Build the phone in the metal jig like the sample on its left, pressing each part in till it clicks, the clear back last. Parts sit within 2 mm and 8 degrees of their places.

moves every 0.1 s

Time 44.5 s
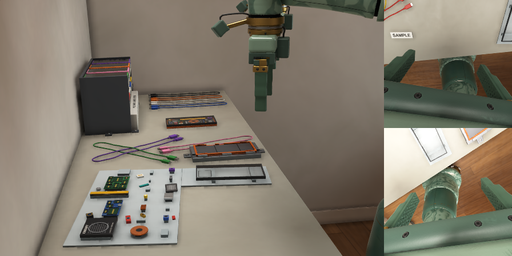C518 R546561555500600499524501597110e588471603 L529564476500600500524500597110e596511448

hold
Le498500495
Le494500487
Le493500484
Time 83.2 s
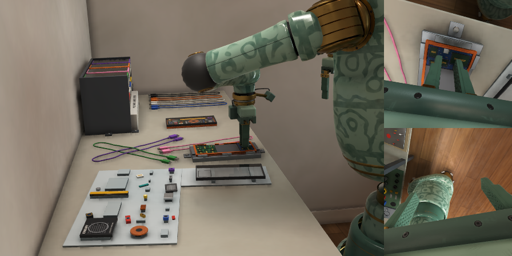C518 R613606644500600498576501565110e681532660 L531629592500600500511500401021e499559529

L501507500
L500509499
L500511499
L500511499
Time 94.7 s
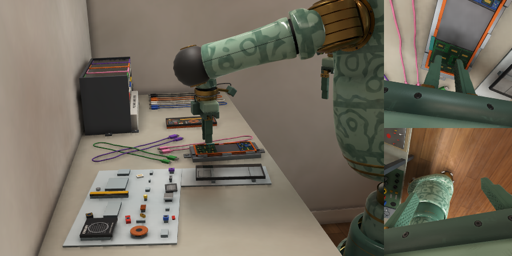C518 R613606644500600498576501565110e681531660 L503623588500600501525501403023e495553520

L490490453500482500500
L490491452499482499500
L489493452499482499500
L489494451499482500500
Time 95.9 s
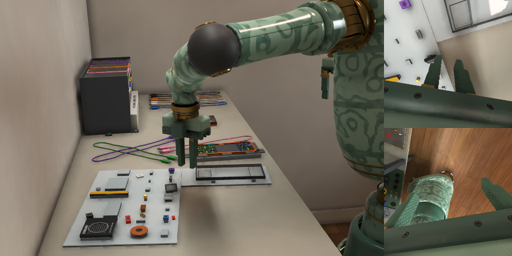C518 R613606644500600498576501565110e681532660 L489618525500600501588500453023e504535462

L489503452499482500500
L490505452500482500500
L490507453500482500500e520488478
L489509455500482500500e518491482
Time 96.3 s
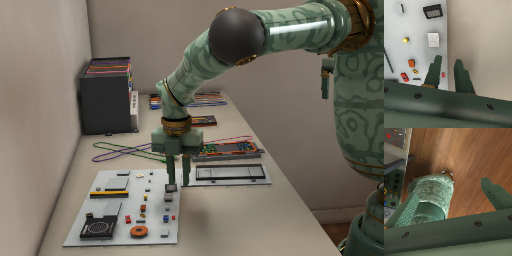C518 R613606644500600498576501565110e681532660 L484620507500600500597500476023e513529451

L491512460500482500500
L493515467500482500500
L495516479500482500500
L497514489499483500500
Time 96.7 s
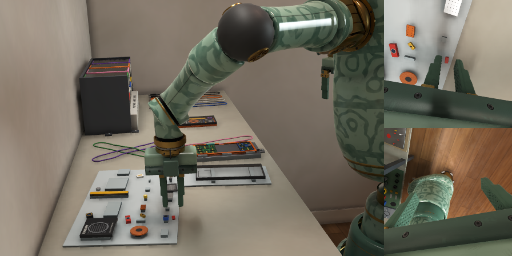C518 R613606644500600498576501565110e681532660 L481628492500600500600500507023e517527447

L499508496499490500500
hold
hold
L501506500501499500494
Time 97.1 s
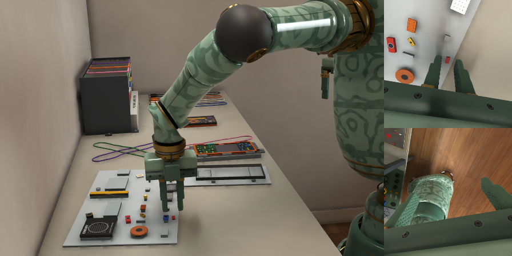C518 R613606644500600498576501565110e681532660 L481629491500600500599500513023e516527448

L500512500501498500500
L500510499
L501506499
L501503500
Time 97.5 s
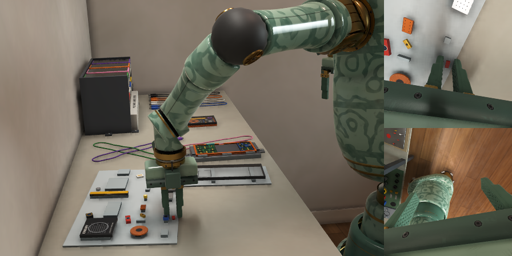C518 R613606644500600498576501565110e681532660 L481633491500600501599500514017e515528449

L500502500
hold
hold
L500499500500500500489
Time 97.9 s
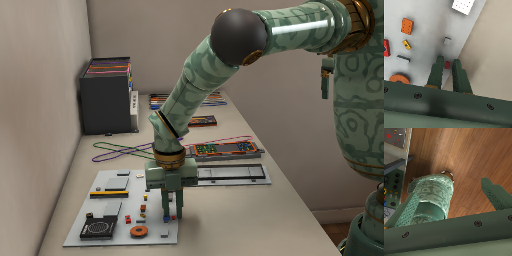C518 R613606644500600498576501565110e681532660 L481634491500600501599500514017e514529450

hold
hold
hold
L501499500
L501496500500500500497
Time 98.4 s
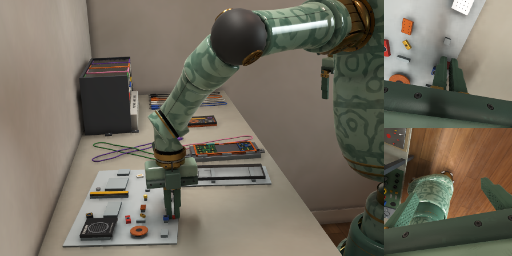C518 R613606644500600498576501565110e681532660 L481633491500600500599500514006e514529450

L501491502500499500504
L504485512500496500500
L508481525500492500500
L511480538500487500500
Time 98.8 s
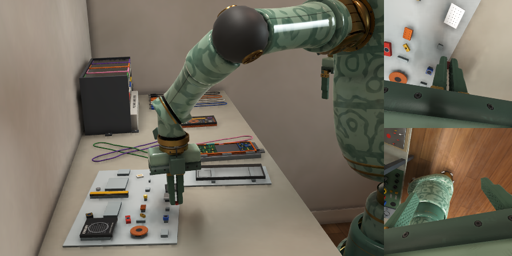C518 R613606644500600498576501565110e681532660 L483627499500600500597500523006e515528449

L514483546500483500500
L515487550500481500500
L515489552500481500500
L516492552500481499500
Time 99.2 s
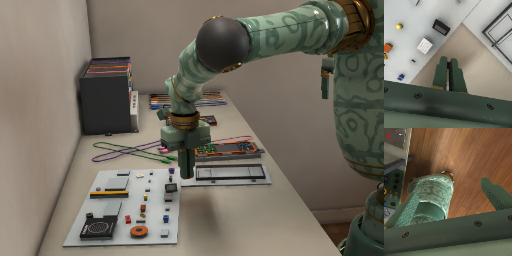C518 R613606644500600498576501565110e681532660 L490621521500600500587500549006e508533456

L516493553500480500500
L516495552500480500500e478515537
L516496552501481500500e480514541
L515496552501481500500e482513545
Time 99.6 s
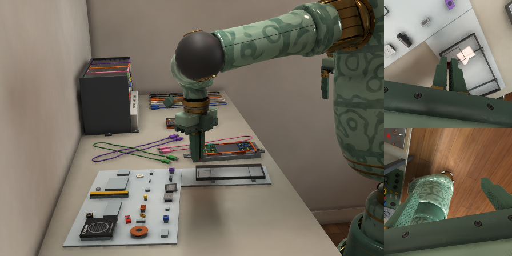C518 R613606644500600499576501565110e681531660 L497619545500600500569500572006e498540473

L516499552500481500500e484513547
L515499552500481500500e488513549
L515500552501481500500
L516501552501480500500
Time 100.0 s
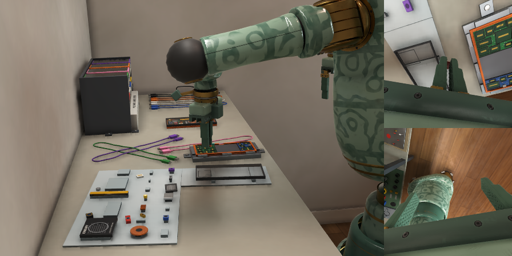C518 R613606644500600499576501565110e681531660 L503619568500600500546500589006e493546495

L516502551501481500500
L516504552501481500500
L515506550501481500500
L514508545501481500500
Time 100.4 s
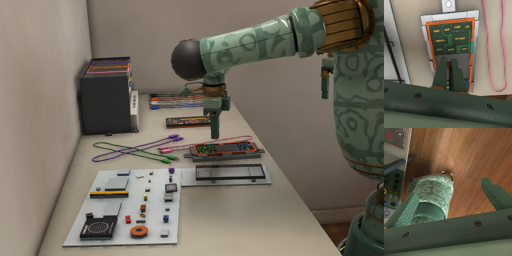C518 R613606644500600498576501565110e681531660 L510621590500600500518500598006e494550519

L511510538501481500500
L507512526501481501500
L504512515500482501500
L502507506500489500500
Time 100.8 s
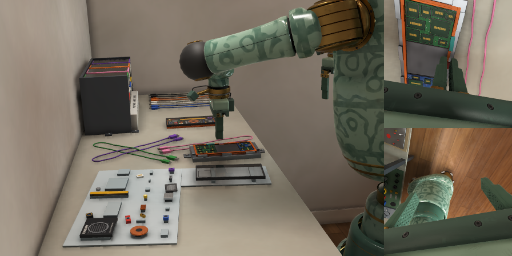C518 R613606644500600498576501565110e681531660 L513626601499600499491501600006e498552532

hold
L500500499
hold
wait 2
L501503500
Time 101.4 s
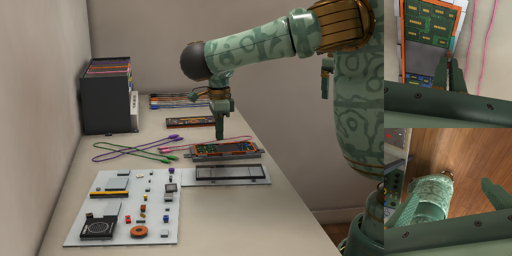C518 R613606644500600498576501565110e681531660 L513626601499600500490500600006e498553532

L502506500
L502507500
L501506500
L500503499
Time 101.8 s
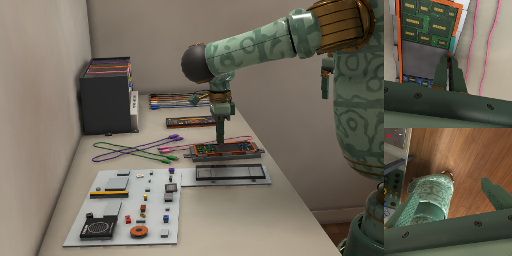C518 R613606644500600498576501565110e681531660 L514629601499600500490500600006e499554532

L500501499
hold
L501500500501500500510
L500500500501500500506
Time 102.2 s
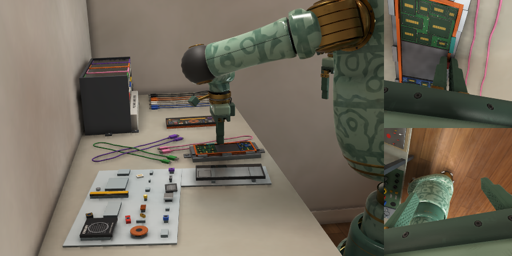C518 R613606644500600498576501565110e681531660 L514629601500600500490500600014e499555532

L500500499500500500500
hold
hold
L500497500
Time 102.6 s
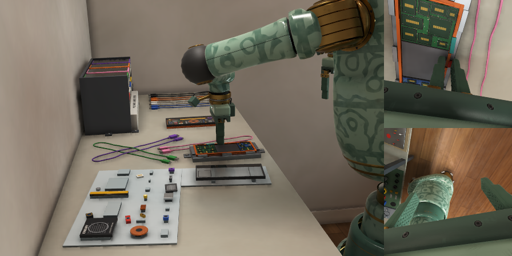C518 R613606644500600498576501565110e681531660 L514630601500600500490500600012e499555532

L500495500
L502496502
L503498504
hold
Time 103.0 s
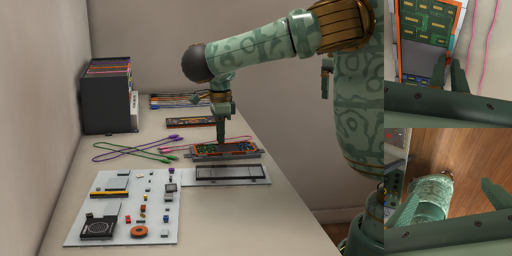C518 R613606644500600498576501565110e681531660 L514628602500600500490500600012e499554533

hold
L500499499500500500488
hold
hold
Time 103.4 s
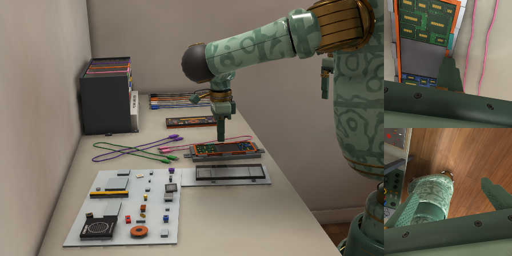C518 R613606644500600498576501565110e681531660 L514628602500600500490500600000e499554533

L501500500
hold
L500502500
L500504499
L500505499
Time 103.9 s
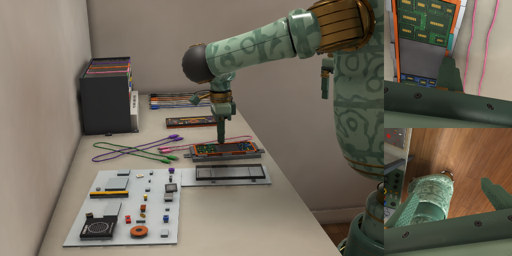C518 R613606644500600498576501565110e681531660 L514629602500600500490500600000e499555533

L500506500
L500507500
L500509500
L500510500
